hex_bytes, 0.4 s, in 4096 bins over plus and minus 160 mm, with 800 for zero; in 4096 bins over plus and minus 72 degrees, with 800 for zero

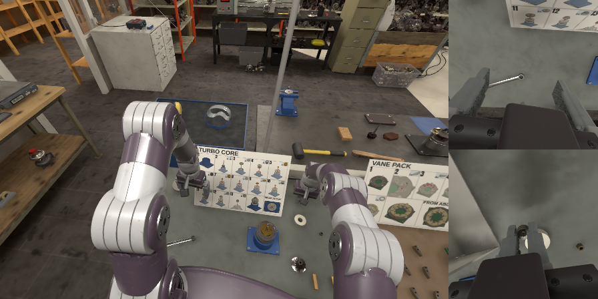R 349 833 481, 0 100 2, 96 0 -27, 16. L -119 693 440, 0 100 1, 96 0 -27, 94. Base. Camera 1787, 0 72 70, 100 0 0

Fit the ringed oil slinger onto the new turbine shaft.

6F27483D1800800800FEA800800800800800800000800800800
